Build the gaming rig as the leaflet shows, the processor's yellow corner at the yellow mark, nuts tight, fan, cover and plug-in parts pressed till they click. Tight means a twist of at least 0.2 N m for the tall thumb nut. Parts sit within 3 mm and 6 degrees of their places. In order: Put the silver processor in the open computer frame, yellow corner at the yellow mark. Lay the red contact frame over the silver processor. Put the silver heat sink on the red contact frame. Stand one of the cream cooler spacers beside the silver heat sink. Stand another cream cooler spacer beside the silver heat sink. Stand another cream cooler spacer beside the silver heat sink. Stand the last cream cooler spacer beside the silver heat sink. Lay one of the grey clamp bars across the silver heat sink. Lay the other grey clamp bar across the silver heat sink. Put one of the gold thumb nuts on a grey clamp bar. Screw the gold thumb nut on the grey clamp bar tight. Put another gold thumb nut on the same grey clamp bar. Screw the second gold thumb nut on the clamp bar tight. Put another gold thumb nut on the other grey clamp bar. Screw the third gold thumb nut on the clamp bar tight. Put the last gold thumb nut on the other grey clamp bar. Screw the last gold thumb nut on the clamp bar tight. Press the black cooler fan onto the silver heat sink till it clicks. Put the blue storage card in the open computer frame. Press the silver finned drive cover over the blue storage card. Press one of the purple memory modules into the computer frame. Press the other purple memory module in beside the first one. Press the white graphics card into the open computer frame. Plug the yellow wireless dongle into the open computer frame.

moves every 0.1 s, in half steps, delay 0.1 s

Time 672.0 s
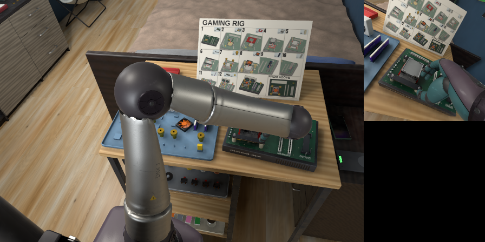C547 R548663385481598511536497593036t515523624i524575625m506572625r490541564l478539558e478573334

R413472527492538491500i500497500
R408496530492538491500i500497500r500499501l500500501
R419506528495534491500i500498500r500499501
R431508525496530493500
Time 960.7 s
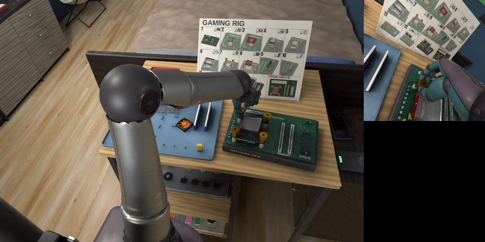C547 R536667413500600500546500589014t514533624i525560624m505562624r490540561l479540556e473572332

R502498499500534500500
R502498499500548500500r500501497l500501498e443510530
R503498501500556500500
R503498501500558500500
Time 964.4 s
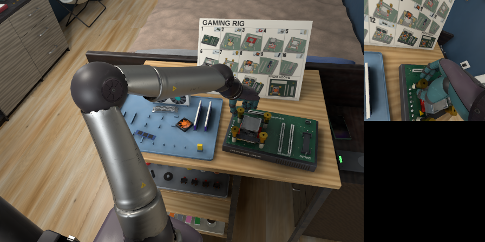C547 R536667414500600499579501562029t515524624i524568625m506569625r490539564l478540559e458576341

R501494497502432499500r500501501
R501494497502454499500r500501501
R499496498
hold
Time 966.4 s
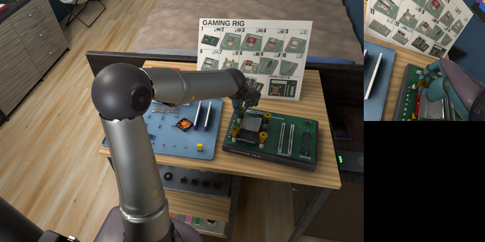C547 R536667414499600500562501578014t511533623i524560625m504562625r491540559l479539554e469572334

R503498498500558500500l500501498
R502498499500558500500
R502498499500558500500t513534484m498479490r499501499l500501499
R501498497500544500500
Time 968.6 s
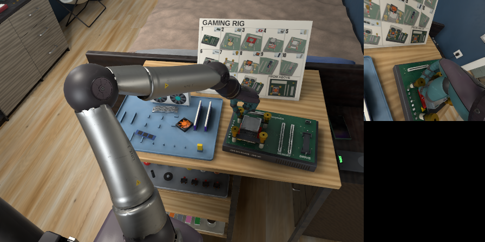C547 R537667412500600500591500541012t513533623i521563625m507557624r490543556l478542551e450580347

Rt499496500i502504500m501505501
R494498506500500500500t501493500i501507500m501509500r500499501l500499501
Rt504494501m500509501r500498504
Rt504496501i500502500m499507500r500499503l501498505
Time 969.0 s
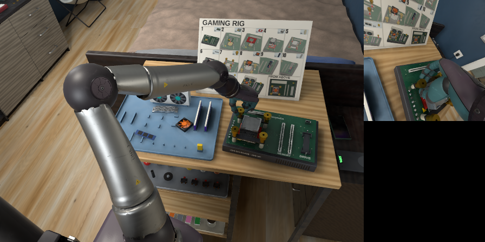C547 R536667414500600500591500541023t511528623i524567626m507564625r490543556l478541551e449580348

Rt503499501i500499500m499503501r500499507l501499504
R501498497500490500500m499500500r500499505
R501500497500468500500r500499505l501499503
R501502497500446500500m500499500
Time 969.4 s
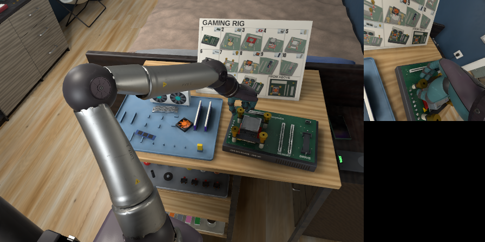C547 R536667414500600500591500542031t514524624i524569626m507570625r490541563l479540555e449580348

R502500496501430502500m500499500r500500502l500499502
R502496496503426501500l500500502
R501494497502424499500
R501494497502432499500
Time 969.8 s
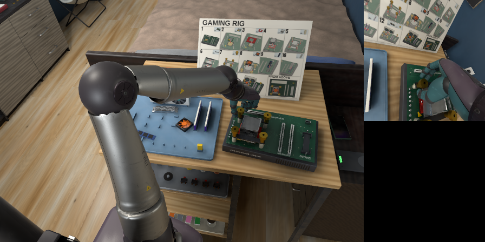C547 R536668414499600499571501570030t514524624i524569626m506569625r490540566l479539558e464573338

R499494498502454499500
hold
hold
hold
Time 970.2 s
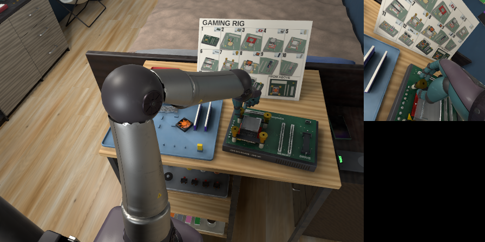C547 R536667414500600500547500588030t514524624i524569626m506569625r490540566l479539559e474571331

R501500497
Rt501504500i500496500m500497500
Rt501512500i500488500m500488500
Rt500509500i500491500m500491500
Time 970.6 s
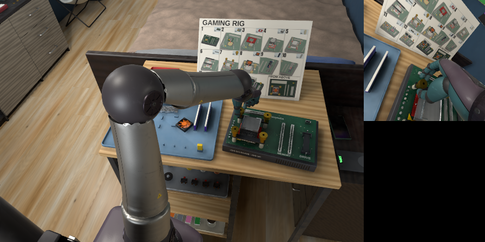C547 R536667414500600500547500589026t515527625i524567626m506567625r490540566l479539559e474571331

Rt501509498i499495499m500496499r500500499
Rt502523491i498492496m499491495r500500497l500501498
Rt504532485i497487494m499486492l501500497
Rt503526489i498490495m499488494r500500497l501500497
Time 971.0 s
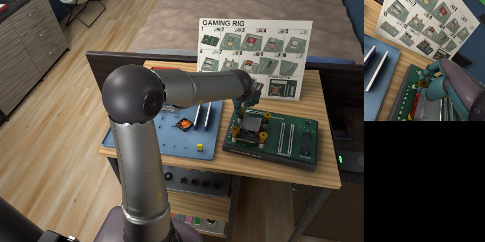C547 R536667414500600500547500589016t515532624i524561625m506563625r490540564l479539558e474571331

Rt504529488i497487495m500485493r500500497l501500498
R502496499502502499500t504532486i497485495m500484493r500500497l500500498
R502498499500516500500t505535484i497483494m500482492r500500497l500500498
R499498498500534500500t505537482i497482493m499481491r500500497l500500498e462504518
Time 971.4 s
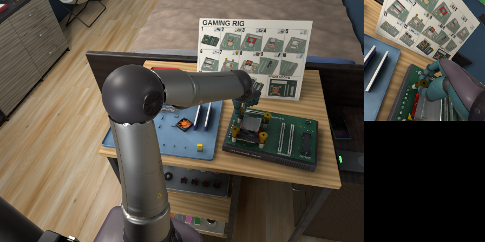C547 R536667414500600500547500588015t515532624i524561625m506563625r490540561l479539555e474571331

R500498500500548500500l500501498
R500498500500554500500r500501498l500501498
R502498499500556500500
R503498498500558500500t511537482i497485494r499501498l500501499
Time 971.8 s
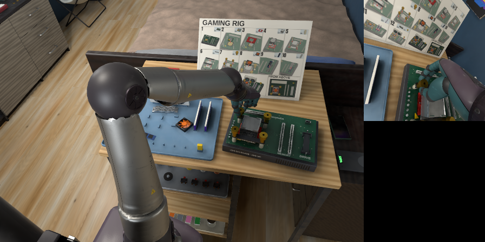C547 R535667414500600500568500573014t510532624i524559625m506563625r491541558l479540552e467572335

R503498498500560500500
R504498495500558500500t515537482m499479490r499501499l500501499e416544565
R504498495500544500500
R504498495500526500500t518537482i496488495m497478489r500502499
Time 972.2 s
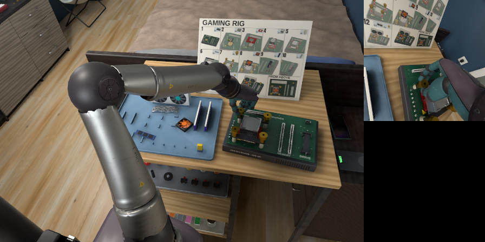C547 R535667414500600500588500548013t507533623i525557624m509564625r490541557l478541551e454577344

hold
Rt511535483
Rt509535482
hold
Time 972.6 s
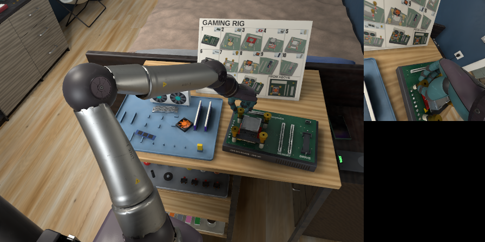C547 R535667414500600501591500541011t517534624i524559625m500561625r490543556l478541551e449580348

Rt505535482i496484493m505483491
hold
hold
hold
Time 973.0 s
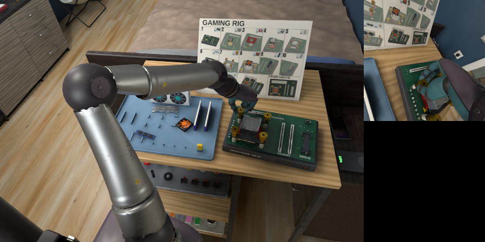C547 R536667414500600500591500541013t519533624i523561625m504562625r490543556l478541551e449580348

Rt502535482
hold
hold
Rt501535483
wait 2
Rt500523491i498489496m501489495
Rt500504499i500498499m500498499
Rt500498500i500502500m500502500
Rt500497500i500504500m500504500
Rt500493499i500507500m500507500r500499501l500499501
Rt498493500i500507500m501508500r500499502l501498503
